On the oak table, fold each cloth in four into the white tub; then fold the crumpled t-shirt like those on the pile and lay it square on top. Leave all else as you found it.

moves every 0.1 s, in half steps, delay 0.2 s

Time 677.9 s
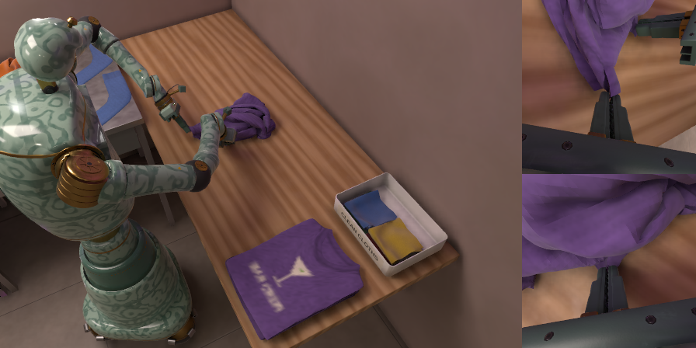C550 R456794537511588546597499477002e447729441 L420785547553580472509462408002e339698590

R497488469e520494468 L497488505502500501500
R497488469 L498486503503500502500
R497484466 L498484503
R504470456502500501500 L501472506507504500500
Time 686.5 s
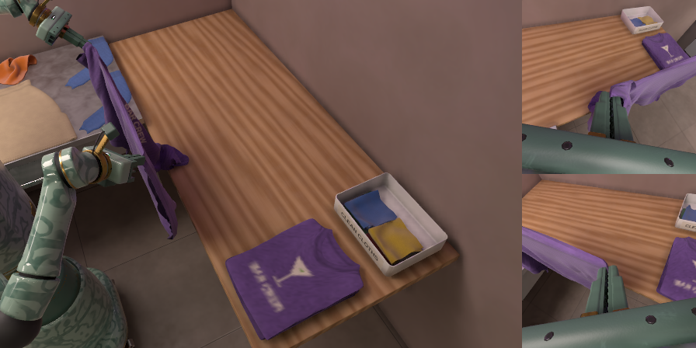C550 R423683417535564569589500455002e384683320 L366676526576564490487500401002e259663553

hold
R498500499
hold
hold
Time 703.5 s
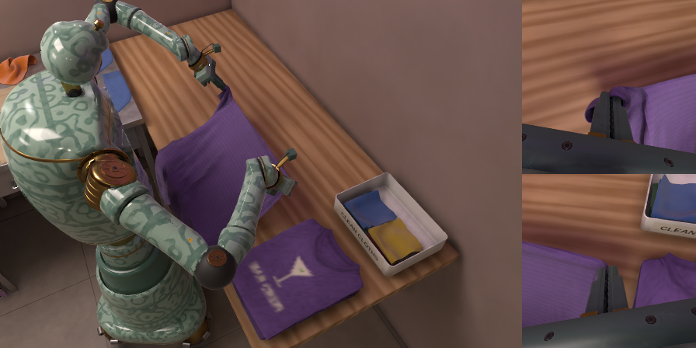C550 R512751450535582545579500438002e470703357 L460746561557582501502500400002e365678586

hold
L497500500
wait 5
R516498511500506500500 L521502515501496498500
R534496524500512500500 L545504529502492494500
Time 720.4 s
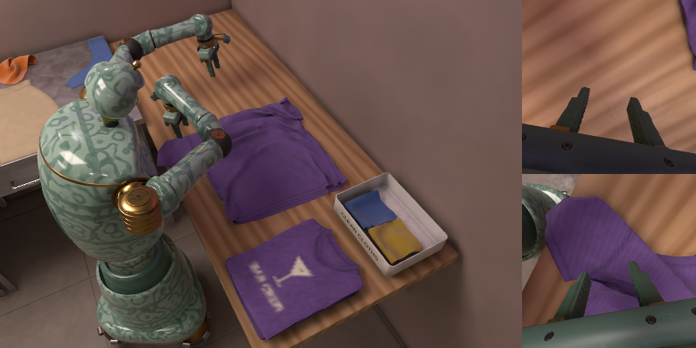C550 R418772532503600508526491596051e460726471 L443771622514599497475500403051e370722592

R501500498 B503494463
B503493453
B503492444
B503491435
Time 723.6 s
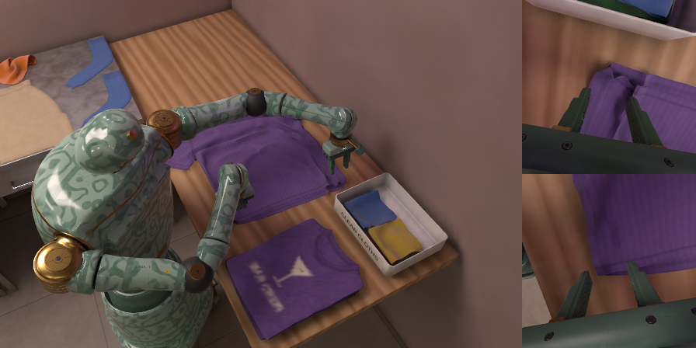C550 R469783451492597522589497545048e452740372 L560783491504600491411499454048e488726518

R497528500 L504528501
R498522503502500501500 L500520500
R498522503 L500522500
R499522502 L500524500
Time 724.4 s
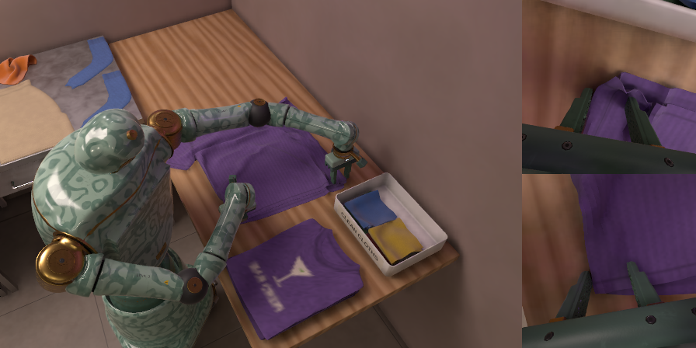C550 R468795452484594531589499546048e447753370 L562796491503600494411500454045e490732512

hold
R498504499499500502493 L500500500500500500494
hold
hold
hold
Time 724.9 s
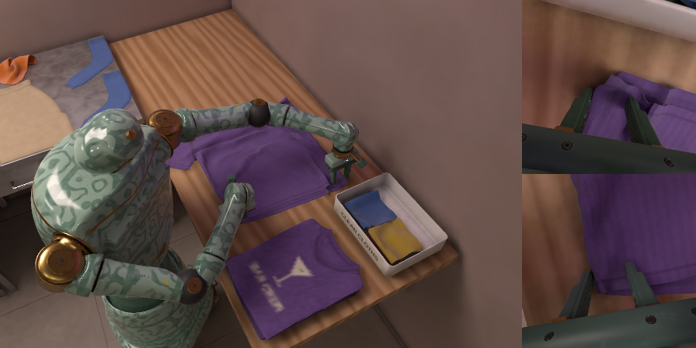C550 R468795452485594531589499546041e447753370 L562796491503600494411500454043e490732512

R498504499499500502494 L500500500500500500495
hold
hold
R498504499497500500493 L500500500501500498493
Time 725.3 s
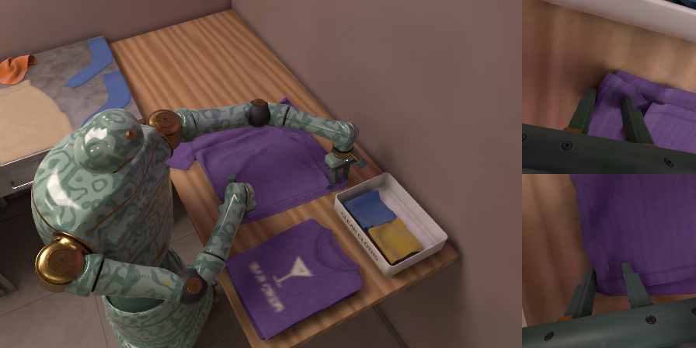C550 R468795452485594531589499546035e447753370 L562796491503600494411500454034e491732512

hold
hold
hold
R498504499499500502494 L500500500498500499495
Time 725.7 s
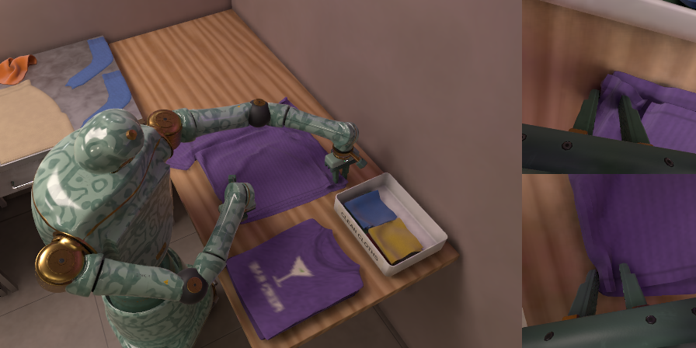C550 R468795452485594531589499546028e447753370 L562796491503600494411500454027e490732512

hold
L500500500500500500500
hold
R498504499500500500494 L500500500500500500494
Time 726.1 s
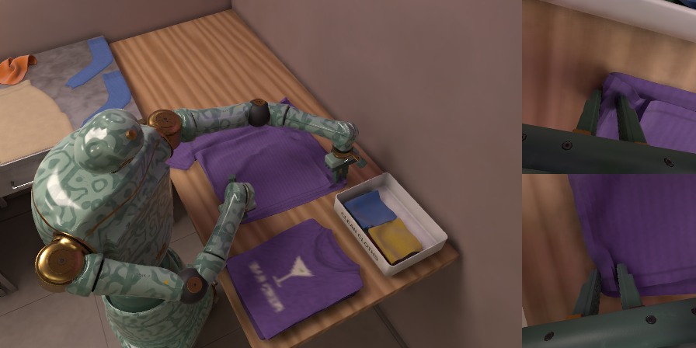C550 R468795452485594531589499546023e447753370 L562796491504600494411500454022e490732512

hold
R498504499499500502500
hold
R497504500499500502494 L500500500500500500494
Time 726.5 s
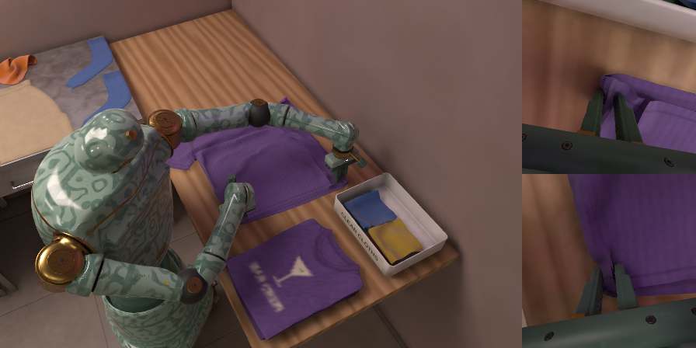C550 R468795452485594531589499546017e447753370 L562796491503600494411500454016e490732512

hold
hold
hold
R498504499500500500496 L500500500500500500497
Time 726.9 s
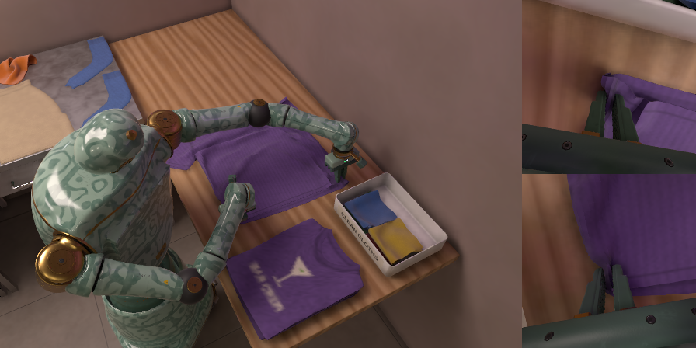C550 R468795452485594531589499546011e447753370 L562796491503600494411500454010e490732512

L500500500500500500497
hold
hold
R498504499497500500495 L499500502501500498495
hold
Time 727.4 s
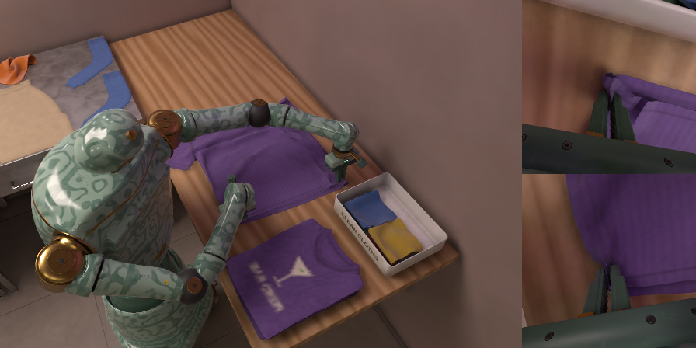C550 R468795452485594531589499546006e447753370 L562796491503600494411500454006e491732512

hold
hold
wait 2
R500472497 L492468501502500494500
R501440496e515470496 L482436505505500489500
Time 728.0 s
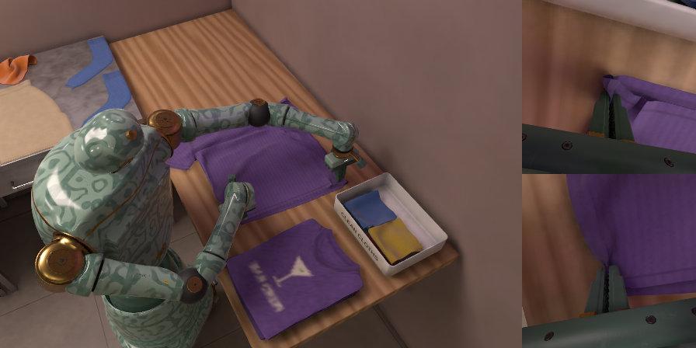C550 R468795452485594531589499546003e447753370 L562796491504600494411500454004e490732512

R501422496e517458497 L477418506506500487500
R500420497 L477418506506500487500
R501420496 L479420505506500487500
R502422494502500501500 L478420507508500486500
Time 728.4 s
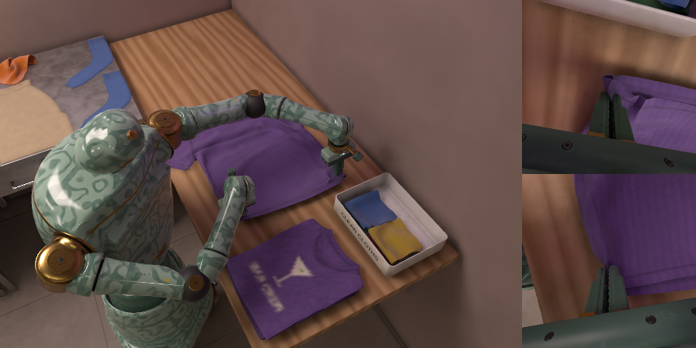C550 R468787452485594530589500546003e449748369 L560788492509600497411506454004e487728520

R505426486504502498500 L479422502506500487500
R506430477506504495500 L481426499505500489500
R507432473506504492500 L483432496506500492500
R508432471506504492500 L482432497507500490500
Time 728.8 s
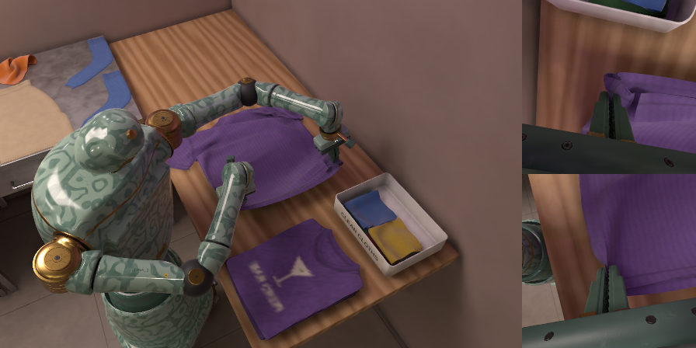C550 R469769450486594531589498545003e453737367 L555769493520598502413519455004e482722528

R507434473506504492500 L482432497507500490500
R507432473506504492500e501472471 L481432496505500489500
R507432473507504490500e501470474 L481432496505500489500
R507434473509504491500e501468471 L482432497507500490500e494472505
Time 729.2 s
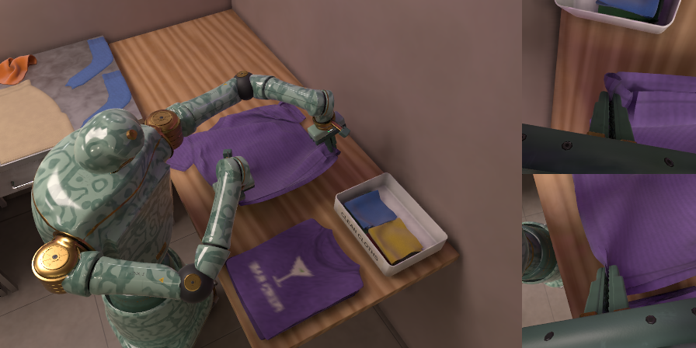C550 R471755444492593536590491542003e454729360 L552755492527596506414527456004e480718531

R507434473506504492500e498464472 L483432496506500492500
R506436475506502492500 L483436496506500492500
R503458485503502495500 L487460498
L496486499502500497500
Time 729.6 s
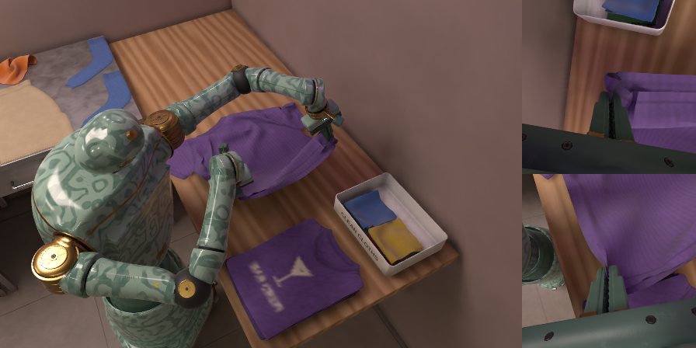C550 R473743439499592540591484539003e454722354 L548743491533594509416534457004e478712532

hold
R500500500 L500500500
hold
R498498499501500498500
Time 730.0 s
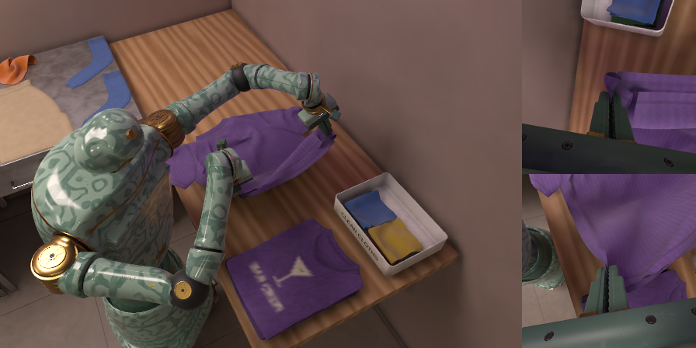C550 R474736436501591542591481538003e453719352 L547736491537592511418538458004e478711532

hold
L498498499
hold
hold
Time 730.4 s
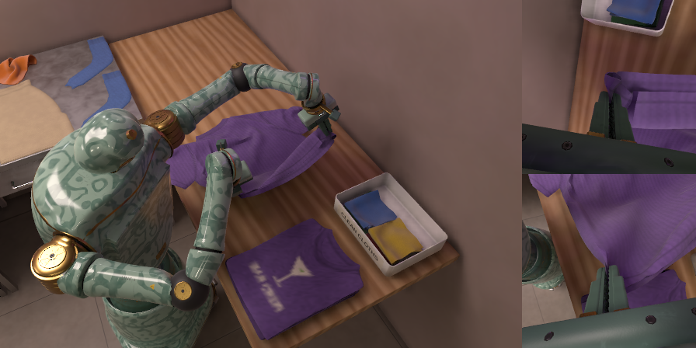C550 R474736436502591542590480538003e453719352 L547736491537592511418538458004e478711532

hold
hold
B498499503
B493497512
B486495524
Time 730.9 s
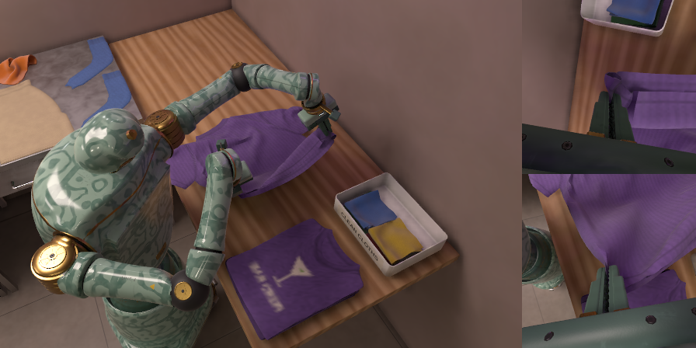C550 R474736436502591542590480538003e453719352 L546736491537592511418538458004e478711532

B479491538
B473488550
B467486560
B463484568
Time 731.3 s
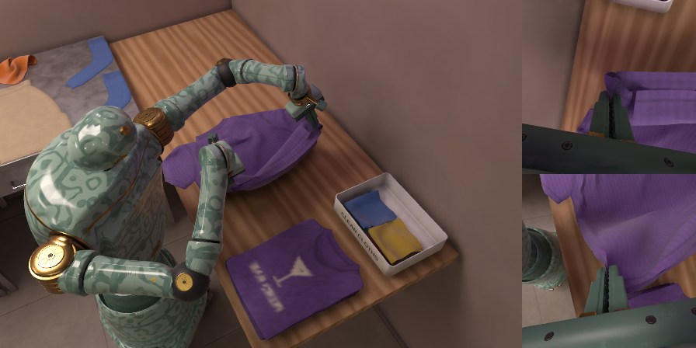C550 R468736443499591542588481544003e453719357 L537736502536592514420538452004e465711538

B460481573
B458480577
B457480578
B458481577
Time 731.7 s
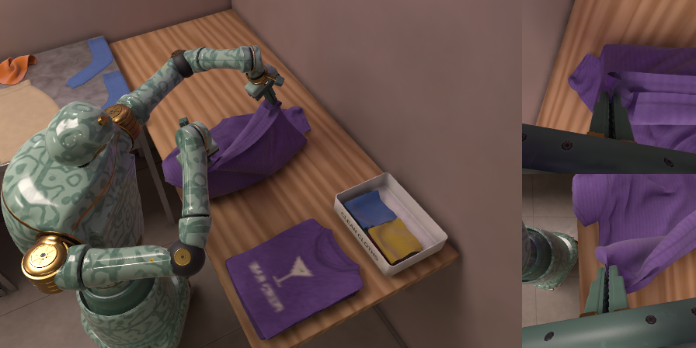C550 R444736461490591541576481562003e449719372 L498736534532592521433538436003e427711552

L500498500500498500500 B460482573
B464484566
B469486557
B474489546
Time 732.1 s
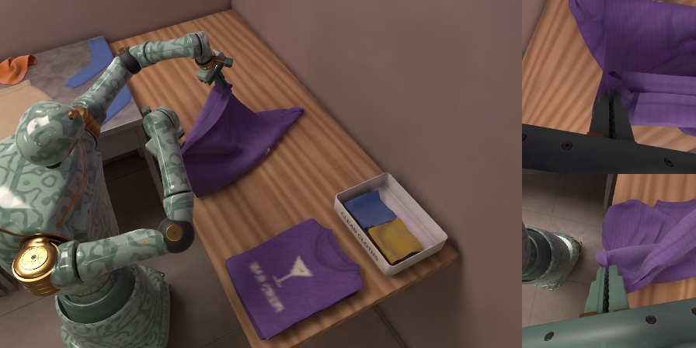C550 R417736473481591538561480577003e441719388 L454736556527592527449538423003e379711559

B481492534
L501500498 B489496521
hold
hold
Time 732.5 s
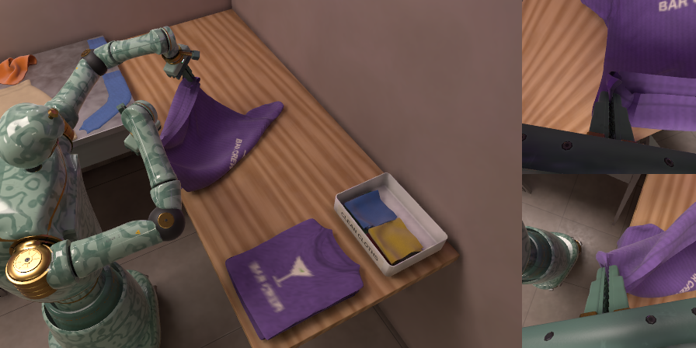C550 R401736477477591535551480584003e435719397 L427736564523592531459538417003e350711557

hold
hold
hold
hold
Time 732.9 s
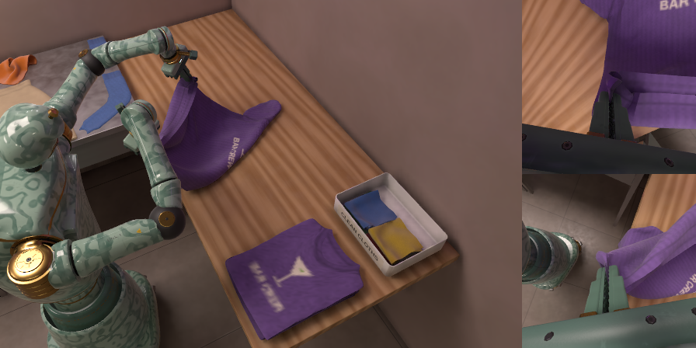C550 R400736478476591535550480584003e434720398 L427736565523592531459538417003e347711557

hold
hold
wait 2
R523480474496494488500 L506478477496496492500
R544460451493490475500 L511458456491490484500
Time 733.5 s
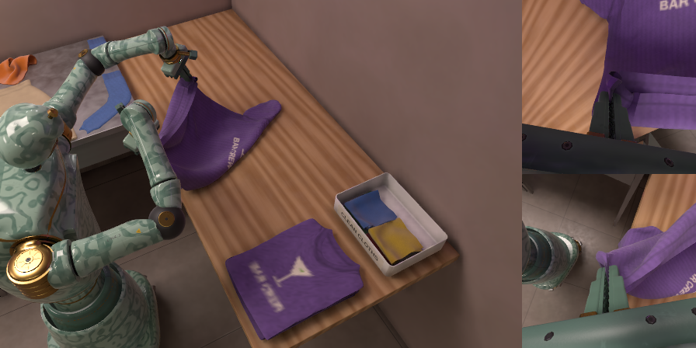C550 R400736478477591535550480584003e434720398 L427736565523592531459538417003e347711557

R554448437492488470500 L513446446491488481500
R555448439492488470500 L513448446489488480500
R556448441492486470500 L515450447489488480500
R556450441490486469500 L517450448489490480500
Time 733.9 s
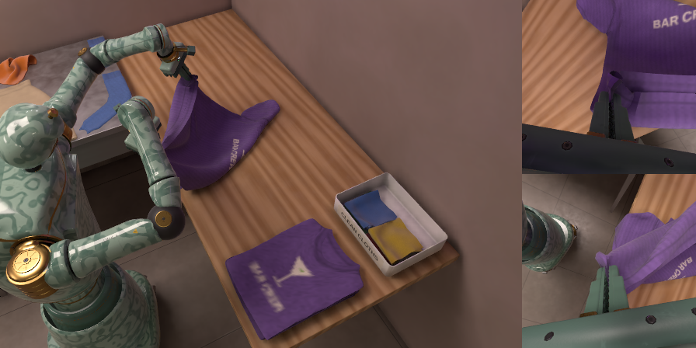C550 R408730469488594531542477588003e436710392 L429729558529591528467537413003e348708556

R555450439490488469500e499448456 L515448447489490480500
R555448439490488469500e499456453 L514448449489488480500
R556448441492488470500e496456453 L514448449489488480500
R556448441492488470500e490446444 L514448449489490480500e508488496
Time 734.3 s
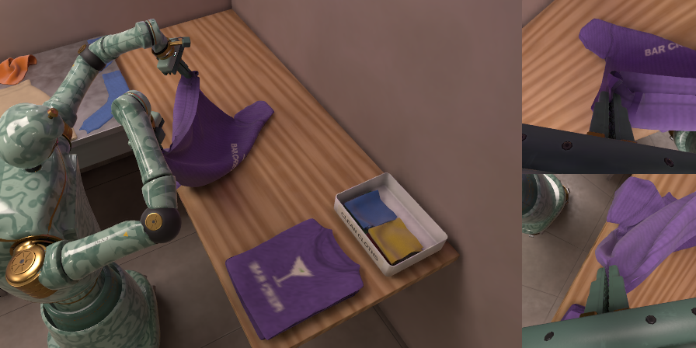C550 R420720457506597525528474592003e437698382 L432719547540588524480534408003e350704555

R556448441490488469500e484442440 L515448447489490480500e513476492
R554448440490488469500e482448441 L514448449489488480500
R556446441492488470500e484460440 L514448449489488480500
R556446441493488468500e486472446 L514448449489488480500
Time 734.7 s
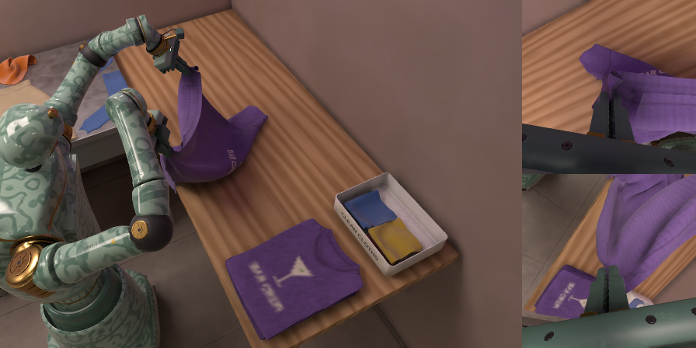C550 R432709445525594521514475596003e435688370 L435708536551584521492529405003e353700554

R555446443493488468500e485476448 L514448449491490481500
R555446443490488469500e483478447 L514446449491490481500
R556444441490488469500 L514446449489488480500
R555446443492488470500e492500453 L513448450489488480500
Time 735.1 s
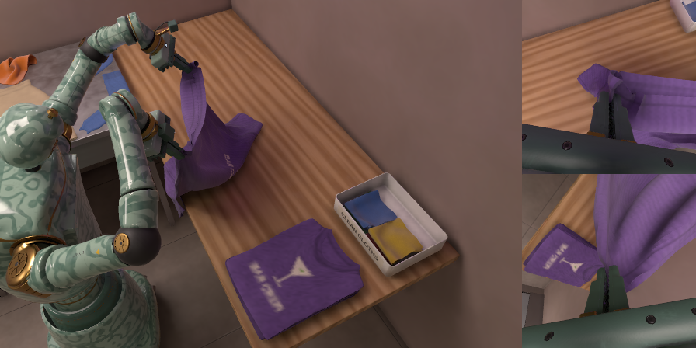C550 R443699434542589519502478598003e432681359 L438699527559578520503523403003e357694551

R553446445492488470500e494504457 L514448452491490479500
R555444443493488468500e500516461 L516446450491490479500
R553444442493488468500e507528469 L514446449489488480500
R554446440491490467500 L513446450489488480500
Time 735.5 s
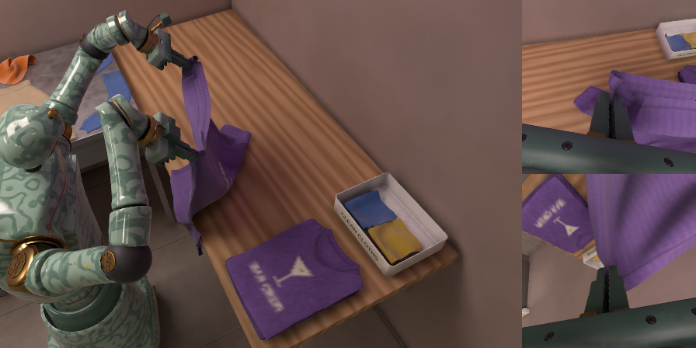C550 R455688423558579519489485598003e430680349 L441688516567571520513515402003e361687546

R555446443490490469500 L513448450489490480500
R550448447492490470500e504526473 L511450454491490481500
R531466466497494481500 L506466470495494487500
R509486487499498492500
